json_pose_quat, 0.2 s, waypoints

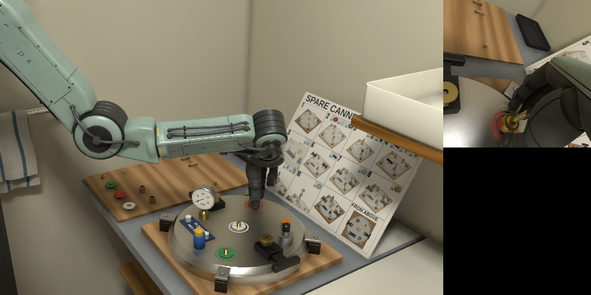R 312 -545 80, -1 0 -100, 100 4 -1, 32, tips 20 30 148, 30 84 150, 8 80 149, -13 48 76. Base. Camera -764 -607 696, 90 13 -41, 15 -99 3
{"arm": {"position": [0.312, -0.545, 0.080], "rotation": [0.004, -0.693, -0.721, 0.002], "gripper": 0.032, "thumb": [0.020, 0.030, 0.148], "index": [0.030, 0.084, 0.150], "middle": [0.008, 0.080, 0.149], "ring": [-0.013, 0.048, 0.076]}, "base": [0.000, 0.000, 0.000]}

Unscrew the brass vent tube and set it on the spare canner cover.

{"arm": {"position": [0.310, -0.543, 0.080], "rotation": [0.003, -0.929, -0.370, 0.002], "gripper": 0.031, "index": [0.031, 0.081, 0.150], "ring": [-0.014, 0.048, 0.079]}}
